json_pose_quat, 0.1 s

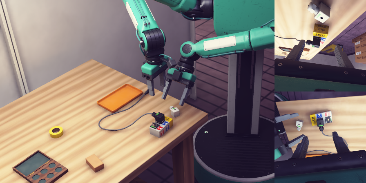R 600 -358 198, 0 1 -100, 88 -48 -1, 60. L 532 -311 97, 59 -32 -74, 48 88 0, 75. Camera 2032 -100 1175, -81 -19 -56, -17 98 -9
{"right": {"position": [0.600, -0.358, 0.198], "rotation": [0.005, -0.859, -0.511, -0.001], "gripper": 0.060}, "left": {"position": [0.532, -0.311, 0.097], "rotation": [0.349, 0.230, 0.904, -0.087], "gripper": 0.075}}

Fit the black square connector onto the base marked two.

{"left": {"position": [0.525, -0.307, 0.113], "rotation": [0.349, 0.229, 0.905, -0.087]}}
